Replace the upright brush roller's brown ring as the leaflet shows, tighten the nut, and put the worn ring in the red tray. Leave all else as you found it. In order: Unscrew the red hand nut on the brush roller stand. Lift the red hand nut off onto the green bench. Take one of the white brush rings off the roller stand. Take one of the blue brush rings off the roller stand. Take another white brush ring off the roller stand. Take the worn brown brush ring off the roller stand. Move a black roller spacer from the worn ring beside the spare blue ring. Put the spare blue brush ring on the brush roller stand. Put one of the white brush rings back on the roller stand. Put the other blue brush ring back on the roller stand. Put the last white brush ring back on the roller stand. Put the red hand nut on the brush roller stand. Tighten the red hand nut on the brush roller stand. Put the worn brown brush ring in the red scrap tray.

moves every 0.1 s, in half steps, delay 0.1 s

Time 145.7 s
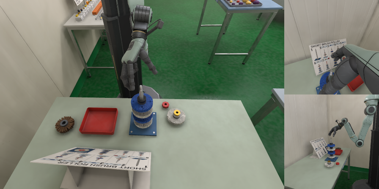C549 R499607362533586462425500434115t519487647i531625649m508626650r487548580e492633454

R606484492
R603502494500496500500
R589532503
R571560509500496497500
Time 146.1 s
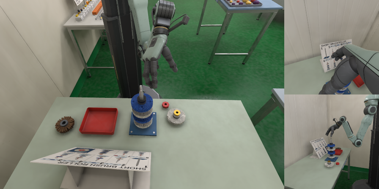C549 R522606360533587463426499433115t519487647i531625649m508626650r487548580e502630447

R544584516500496497500
R525596520499496499500
R515602521499496499500
R512604521
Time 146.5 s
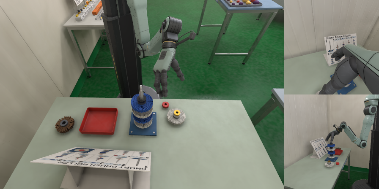C549 R531625364534587464428499431115t519487647i531625649m508626650r487548580e499635461

R510606521501496499500
R510606521
R510606521499498499500
R510606521499498499500
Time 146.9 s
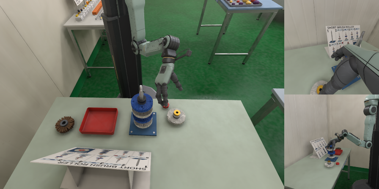C549 R534648368535587465429500429115t519487647i531625649m508626650r487548580e491637476

R510602521500498500500
R510596521500498500500
R508578517
R504554510
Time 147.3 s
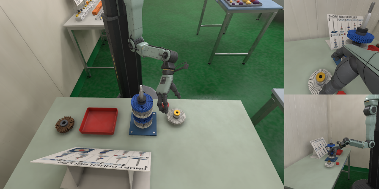C549 R536670373536587465431500428115t519487647i531625649m508626650r487548580e484637485

R501526507
R500506503500498500500
R500500500
hold
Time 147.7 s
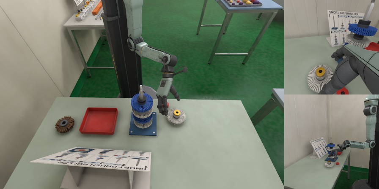C549 R536675374536587465431500427115t519487647i531625649m508626650r487548580e483637487

R501502499
R509512492
R516526485
R521540479
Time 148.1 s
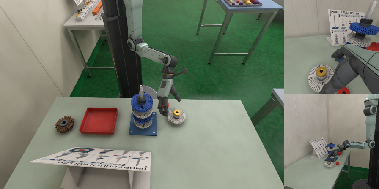C549 R538677373536587465431500427115t519487647i531625649m508626650r487548580e484637486

R524548476
R521546479
R516540487t500502501i500495501m500498500
R510534493t500505501i500492501m500494500
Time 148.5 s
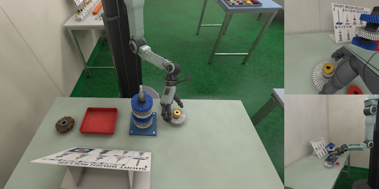C549 R543688368536587466431500427115t519487647i531625649m508626650r487548580e487637481

R504528496t500508501m500491500
R503514497t500510501i500495500m500490500
R501504499t500502501i500498500m500495500
Rt500505503i500496501
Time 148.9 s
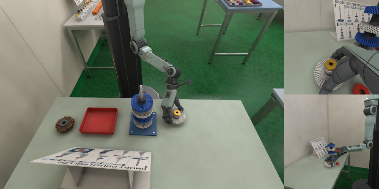C549 R544692367536587466431500427108t520491647i531618650m508618650r487548580e489637479

Rt500521505i499489502m500490500r500500497
Rt500536504i499481503m500482500r500500496
Rt500540502i499479502m499480499
Rt501540502i499478501m499479499r500500497
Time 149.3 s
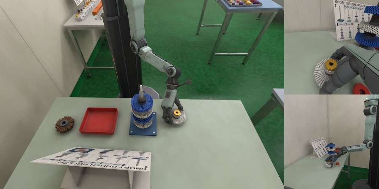C549 R544692367536587465431500427102t520495650i531616651m508617650r487549576e489637479

Rm499478499r500500497
R500498500r500500497
R499476499i499478501r500501497
R499448499r500501497
R493416498
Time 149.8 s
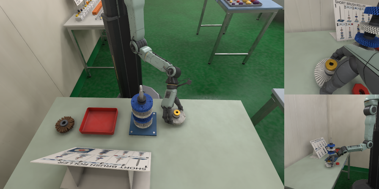C549 R544690367536587466431500427101t519496650i530616650m508616650r487549572e489637479

R486396500500502500500r500501497
R480390497500504500500
R477392494
R476392495500502500500r500502499
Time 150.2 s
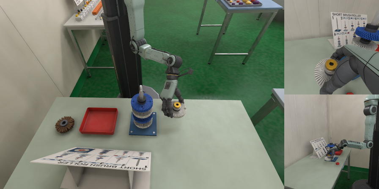C549 R541670367535587465430500429101t519496650i530616650m508616650r487550569e489637479

R475390494500504500500
R475390494500504500500
R476390495500504500500
R475392497
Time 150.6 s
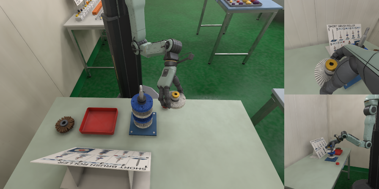C549 R535646366535587464428500430101t519496650i530616650m508616650r487552568e492637475

R475390494500502500500
R475390494500504500500
R473394495
R463410494501504501500
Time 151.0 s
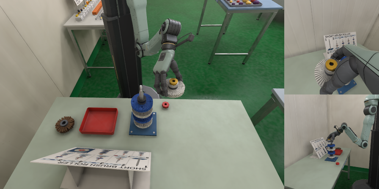C549 R530622365534586463427500432101t519496650i530616650m508616650r487552568e499635463

R449430491
R425458486500504500500
R404482485t502537502i499477502
R396494484500504500500
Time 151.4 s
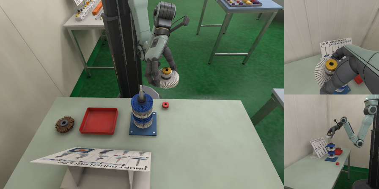C549 R518607363533587463425500434101t519496650i530616650m508616650r487552568e501632451

R398498484
R420500489
R445498492499504501500
R472496497
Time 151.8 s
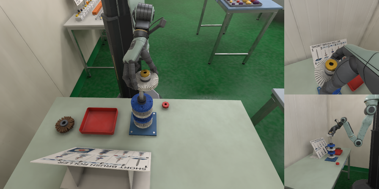C549 R497607360533587463424501435101t519496650i530616650m508616650r487552568e492632449

hold
hold
hold
R500518500
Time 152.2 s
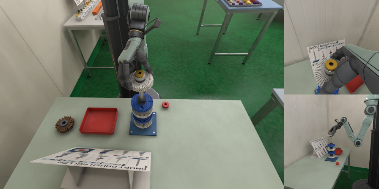C549 R493607359532587462423500436101t519496650i530616650m508616650r487552568e491632449

R500536500
R500544500
R500546500
R500550500
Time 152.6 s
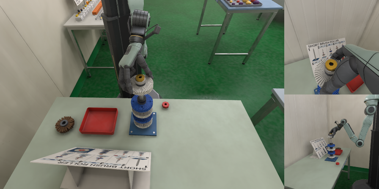C549 R493613359532587462423500436101t519495650i530616650m508616650r487552568e491634456

R500550503
R500546503
R500544500t501528503i499483502m500484500
R500536500t500509502i500494501m500495500
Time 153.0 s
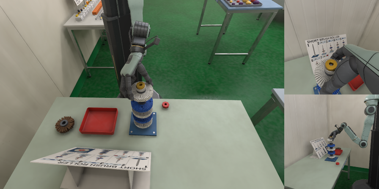C549 R493625359532587462423500436101t519495650i530615650m508616650r487552568e490636466

R500526500t500499500i500501500m500501500
R500514500
R500504503500498500500i500501500m500501500
Rt500501500i500501500m500501500
